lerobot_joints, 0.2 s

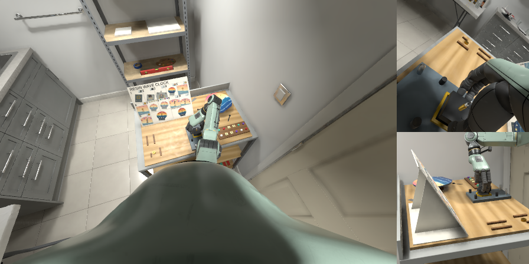R joints 12 36 54 34 -106 -111, 630 -10 69, 0 0 -100, -25 97 0, 51, tips 20 20 149, 31 90 150, 9 90 150, -14 52 67. Torso joints 745. Base. Camera 99 -3 890, 53 -2 -85, -4 -100 0
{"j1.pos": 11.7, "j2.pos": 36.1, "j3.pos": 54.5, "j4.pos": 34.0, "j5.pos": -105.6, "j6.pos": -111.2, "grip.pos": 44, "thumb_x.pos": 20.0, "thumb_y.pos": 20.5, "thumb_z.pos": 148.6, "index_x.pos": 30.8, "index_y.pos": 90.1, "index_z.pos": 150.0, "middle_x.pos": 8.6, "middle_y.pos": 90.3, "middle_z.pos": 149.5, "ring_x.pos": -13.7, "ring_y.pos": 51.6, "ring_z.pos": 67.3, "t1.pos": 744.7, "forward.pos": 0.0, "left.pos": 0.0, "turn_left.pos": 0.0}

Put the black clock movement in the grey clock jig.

{"j1.pos": 11.6, "j2.pos": 36.2, "j3.pos": 52.2, "j4.pos": 33.7, "j5.pos": -103.8, "j6.pos": -112.4, "grip.pos": 31, "thumb_x.pos": 20.8, "thumb_y.pos": 40.5, "thumb_z.pos": 144.8, "index_x.pos": 29.7, "index_y.pos": 79.6, "index_z.pos": 147.8, "middle_x.pos": 8.2, "middle_y.pos": 79.7, "middle_z.pos": 146.8, "ring_x.pos": -13.7, "ring_y.pos": 51.6, "ring_z.pos": 67.2, "t1.pos": 744.7, "forward.pos": 0.0, "left.pos": 0.0, "turn_left.pos": 0.0}
